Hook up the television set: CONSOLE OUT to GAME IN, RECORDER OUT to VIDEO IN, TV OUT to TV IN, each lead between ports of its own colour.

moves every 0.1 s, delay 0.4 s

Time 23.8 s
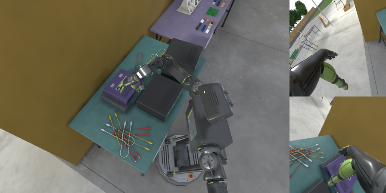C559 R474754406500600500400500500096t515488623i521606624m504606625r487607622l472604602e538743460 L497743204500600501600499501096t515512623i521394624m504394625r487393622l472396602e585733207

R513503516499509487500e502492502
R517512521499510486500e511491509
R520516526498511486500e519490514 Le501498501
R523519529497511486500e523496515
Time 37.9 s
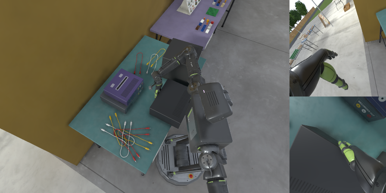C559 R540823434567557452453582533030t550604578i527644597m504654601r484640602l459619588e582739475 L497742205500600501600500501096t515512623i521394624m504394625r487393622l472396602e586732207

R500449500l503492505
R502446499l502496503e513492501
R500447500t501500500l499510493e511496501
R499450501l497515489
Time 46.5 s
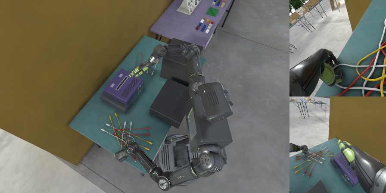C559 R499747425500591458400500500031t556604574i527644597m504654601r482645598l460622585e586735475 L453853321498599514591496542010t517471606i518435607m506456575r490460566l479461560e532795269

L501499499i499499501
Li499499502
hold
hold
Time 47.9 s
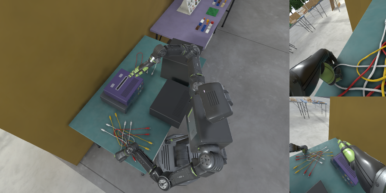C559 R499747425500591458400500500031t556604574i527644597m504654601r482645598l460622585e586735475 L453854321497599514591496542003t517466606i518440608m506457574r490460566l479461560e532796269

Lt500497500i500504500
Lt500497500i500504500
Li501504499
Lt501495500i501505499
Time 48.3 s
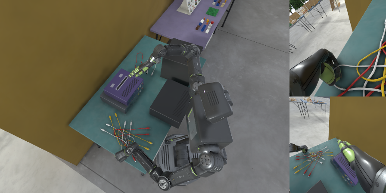C559 R499747425500591458400500500031t556604574i527644597m504654601r482645598l460622585e586735475 L453854321497599514591496542000t517464606i519447608m506457574r490460566l479461560e532796269

Lt500500499i500501499
Lt501494496i501506496m500500499r500500499l500500499
Lt502487492i503513491m500500497r500500497l500500497
Lt503481488i504517487l501500497
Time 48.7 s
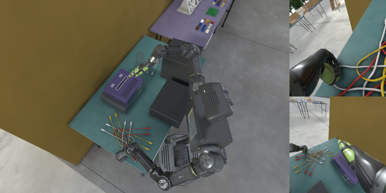C559 R499747425500591458400500500031t556604574i527644597m504654601r482645598l460622585e586735475 L453853321497599514591496542000t517463607i519449608m506457574r490460566l479461560e532796269

Lm500500497r500500497
Lm500500497r500500497l501499498
Lm500500497r500500497l501499498
Lm500500497r500500497l500500498
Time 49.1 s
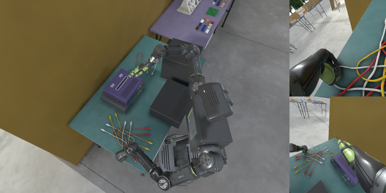C559 R499747425500591458400500500031t556604574i527644597m504654601r482645598l460622585e586735475 L453854321498599514591496542000t518462606i519450607m507457572r490460564l479461557e532796269

Lm500500497r500500497l500500498
L501500499m500500497l500500498
Lm500500497r500499497l500499498
Lm500500497l500499498
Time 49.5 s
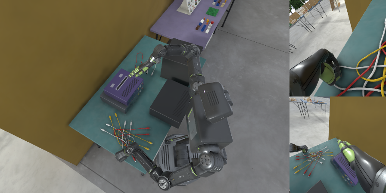C559 R499747425500591458400500500031t556604574i527644597m504654601r482645598l460622585e586735475 L453854321498599514591496542000t518462606i519450607m507456568r490460561l479460555e532796269

L501498499m500499498
L501491500m500499498r500499499l500499499
L501483500
L501478500t502485491i503514490r499499499
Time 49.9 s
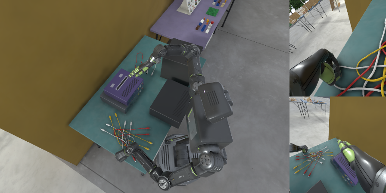C559 R499747425500591458400500500031t556604574i527644597m504654601r482645598l460622585e586735475 L453854321497599514591496542000t518462606i519450607m507456565r490460558l479459552e532796269

L502474501t501489494i502510494m500499499r499499499l500499499
L503468503t501491496i502508495l500500499
L504463504r500498499
L504461504e490489497
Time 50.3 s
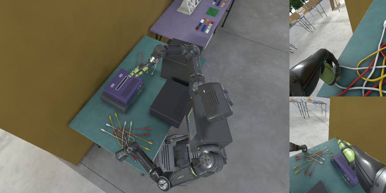C559 R499747425500591458400500500031t556604574i527644597m504654601r482645598l460622585e586735475 L453849321497599514591496542000t518462606i519450607m507455563r490459556l478458551e531795268

L504462505t501489494i502510493m500501501r500499500e489488499
L504462506t502487493i503512492e490489502
L505461507t501490495i502509494e489489504
L505462508t501491495e488488506
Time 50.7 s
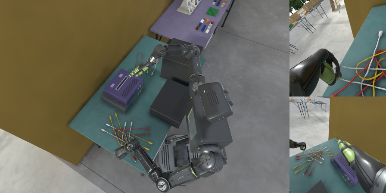C559 R499747425500591458400500500031t556604574i527644597m504654601r482645598l460622585e586736475 L455833323497599515591496542000t517462606i519449608m507454562r490457555l478458550e528791266

L504462509t501490495
L504462509t501491495
L505463510
L504463511
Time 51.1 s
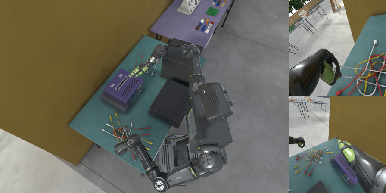C559 R499747425500591458400500500031t556604574i527644597m504654601r482645598l460622585e586736475 L456817326497599514591496542000t517462607i519449608m507455563r490457555l478458550e524786267

L504462512500501501500t501490495e483475508
L505463512t502488493i503511492l501500501e481467502
L505463511500502501500t502486492i503513491e483465500
L504462512501503502500t502484490i503514489e485465500
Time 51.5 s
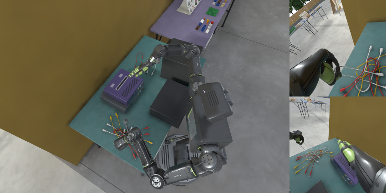C559 R499747425500591458400500500031t556604574i527644597m504654601r482645598l460622585e586736475 L458801331497599515591496542000t517462607i519449608m507455563r490457555l478458550e518781272

L505463512502504503500t503483489i504516488e488468501
L506463511502506503500t503481488i504517487e491470499
L505462511502507504500e493474500
L505463511503508505500e495480501
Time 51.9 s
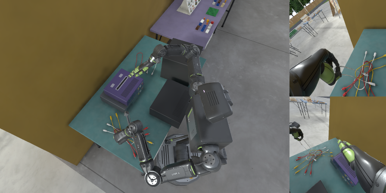C559 R499747425500591458400500500031t556604574i527644597m504654601r482645598l460622585e586736475 L459787336496599514592498540000t517462607i519449608m507455563r490457556l478458551e512770272

L506464511503509505500e496477497
L505465510503509506500e497476495
L505469508503508505500e498482497
L504476506503506504500i504517486
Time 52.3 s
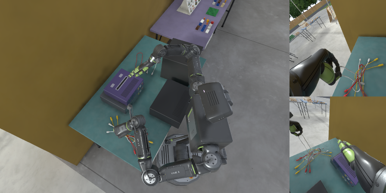C559 R499747425500591458400500500031t556604574i527644597m504654601r482645598l460622585e586735475 L461769342491598519595503530000t517461607i519449608m507455563r490457556l478458551e508755272

L503482504503505503500
L502490502
L501496499
hold
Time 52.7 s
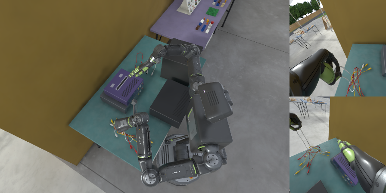C559 R499747425500591458400500500031t556604574i527644597m504654601r482645598l460622585e586735475 L462756347486596524598509519000t517461607i519449608m507455563r490457556l478458551e507747271

hold
hold
hold
L502499498
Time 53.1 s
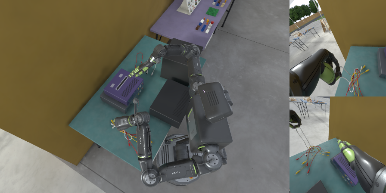C559 R499747425500591458400500500031t556604574i527644597m504654601r482645598l460622585e586735475 L462754348486596526598510517000t518461607i519449608m507455563r490457556l478458551e507746271

hold
L502499499
hold
hold
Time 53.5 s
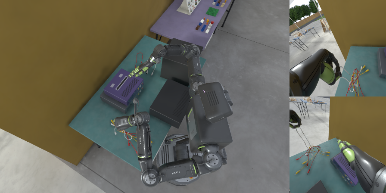C559 R499747425500591458400500500031t556604574i527644597m504654601r482645598l460622585e586735475 L462754347486596526598510517000t518461607i519449608m507455563r490457556l478458551e507746271

hold
hold
hold
hold
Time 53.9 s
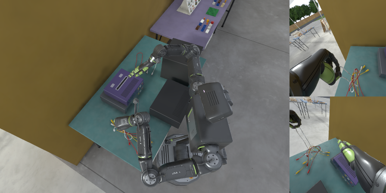C559 R499747425500591458400500500031t556604574i527644597m504654601r482645598l460622585e586735475 L463754347486596526598510517000t518461607i519449608m507455563r490457556l478458551e507746271

hold
hold
hold
hold
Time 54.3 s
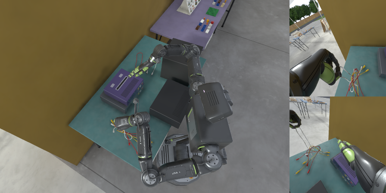C559 R499747425500591458400500500031t556604574i527644597m504654601r482645598l460622585e586735475 L463754347486596526598510517000t518461607i519449608m507455563r490457556l478458551e507746271

hold
hold
hold
hold
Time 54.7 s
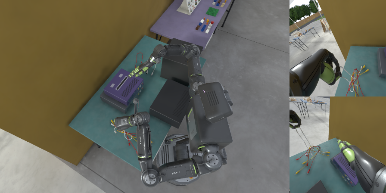C559 R499747425500591458400500500031t556604574i527644597m504654601r482645598l460622585e586735475 L463754347486596526598510517000t517461607i519449608m507455563r490457556l478458551e507746271

hold
hold
hold
hold
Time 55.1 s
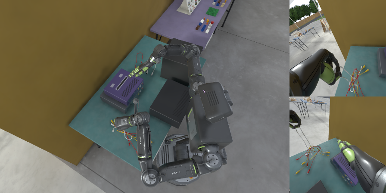C559 R499747425500591458400500500031t556604574i527644597m504654601r482645598l460622585e586735475 L463754347486596526598510517000t517461607i519449608m507455563r490457556l478458551e507746271

hold
hold
hold
hold
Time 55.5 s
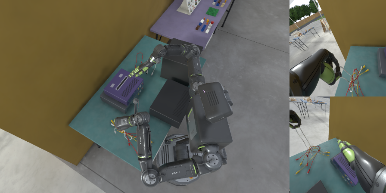C559 R499747425500591458400500500031t556604574i527644597m504654601r482645598l460622585e586735475 L463754347486596526598510517000t517461607i519449608m507455563r490457556l478458551e507746271

hold
hold
hold
hold
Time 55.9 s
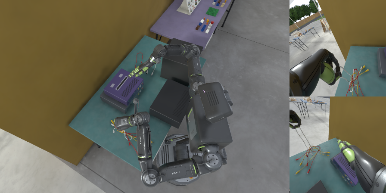C559 R499747425500591458400500500031t556604574i527644597m504654601r482645598l460622585e586735475 L463754347486596526598510517000t517461607i519449608m507455563r490457556l478458551e507746271

hold
hold
hold
hold
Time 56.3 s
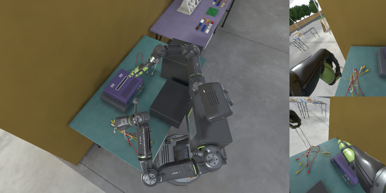C559 R499747425500591458400500500031t556604574i527644597m504654601r482645598l460622585e586735475 L463754347486596526598510517000t517461607i519449608m507455563r490457556l478458551e507746271

hold
hold
hold
hold
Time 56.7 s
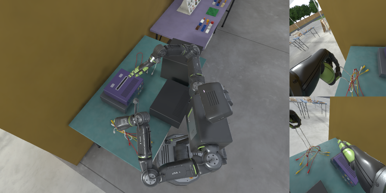C559 R499747425500591458400500500031t556604574i527644597m504654601r482645598l460622585e586735475 L463754347486596526598510517000t517461607i519449608m507455563r490457556l478458551e507746271

hold
hold
hold
hold
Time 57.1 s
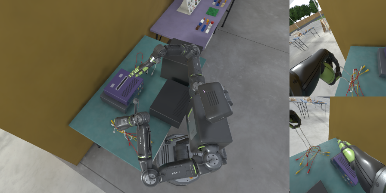C559 R499747425500591458400500500031t556604574i527644597m504654601r482645598l460622585e586735475 L463754347486596526598510517000t517461607i519449608m507455563r490457556l478458551e507746271

hold
hold
hold
hold
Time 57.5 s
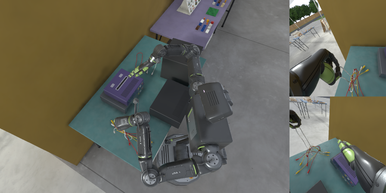C559 R499747425500591458400500500031t556604574i527644597m504654601r482645598l460622585e586735475 L463754347486596526598510517000t517461607i519449608m507455563r490457556l478458551e507746271

hold
hold
Rt505497502i499497503m500499501
Rt520476515i495488512m499469521r501487511l500497504
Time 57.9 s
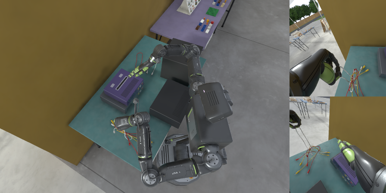C559 R499747425500591458400500500031t556604574i527644597m504654601r482645598l460622585e586735475 L463754347486596526598510517000t517461607i519449608m507455563r490457556l478458551e507746271

Rt518447533i491480518m500422520r503442523l504472518
Rt492421544i491472520m502399482r506405496l513432509
Rt448411534i494474515m503428451r506418460l517424477
Rt447436517i497483509m503471456r508459448l511450459
Rt464465501m501495481
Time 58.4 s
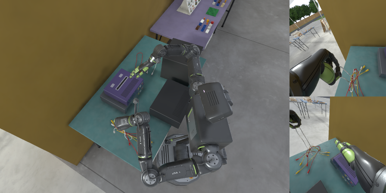C559 R499747425500591458400500500029t574580590i521633608m503616625r483623613l461614593e586735475 L463754347486596526598510517000t517461607i519449608m507455563r490457556l478458551e507746271

Rt488486497m500499495l504499489
Rt491500500i500498501r500499497l501501495
R500502495498503500500t494514500i500488501m500500499
R498506489495506500500t496511501
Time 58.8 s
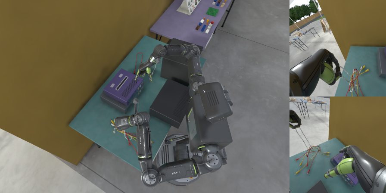C559 R499747425500591458400500500065t527496625i515607623m506544578r490541572l477538568e586735475 L463754347486596526598510517000t517461607i519449608m507455563r490457556l478458551e507746271

R497511483493509501500t499509499i500488497
R495515478492511501500t500507494i500489490
R494517475492511501500t500508492i500493493
R493518475493509501500t500504493i500497494
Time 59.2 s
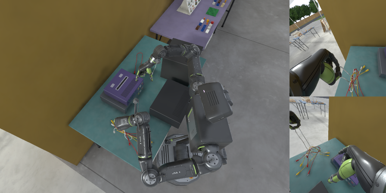C559 R498748423498589454400500505053t516500625i515594625m506544575r490540566l478539560e587735475 L463754348486596526598510517000t517461607i519449608m507455563r490457556l478458551e507746271

R493518475494508501500t499502494
R494516476495507502500t500503499i500497499m500500499l500500499
R494515477495507502500t498501498i500500499
R494516476495507502500t500500499
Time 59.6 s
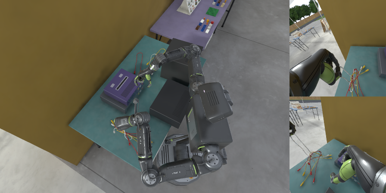C559 R494756413489583445402500520040t516509617i515584617m506544575r490540566l478539560e586736475 L463754347486596526598510517000t517461607i519449608m507455563r490457556l478458551e507746271

R494516477496507502500l501500500
R494516477496507501500
R494515477495507501500
R494516477495506502500
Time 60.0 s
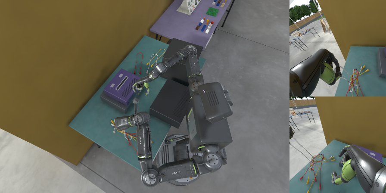C559 R491763404482579441404500529037t514511615i515582615m506544574r490540566l478539559e581737475 L463754347486596526598510517000t517461607i519449608m507455563r490457556l478458551e507746271

R494517476496506503500
R493517475496507503500
R493518474495508502500
R493519473495508503500e467523484
